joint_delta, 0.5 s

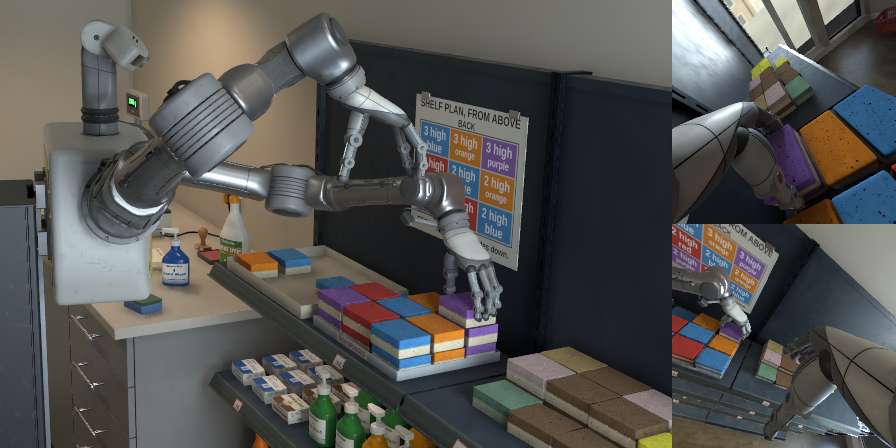R joints 143 102 -106 140 98 -77 64, 466 -315 416, 0 0 -100, 100 0 0, 104, tips 9 -10 133, 25 112 135, 7 113 135, -11 113 131. L joints 73 16 -52 68 78 -65 -20, 727 -122 104, 2 -1 -100, -21 98 -2, 94, tips 10 5 133, 25 -106 135, 7 -105 135, -11 -105 131. Torso joints 920. Base. Camera -84 -1800 733, 30 92 -25, 95 -30 3

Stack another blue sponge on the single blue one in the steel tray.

L512505507507505488509509t499504500i500494500m500494500r500494500 B500500500
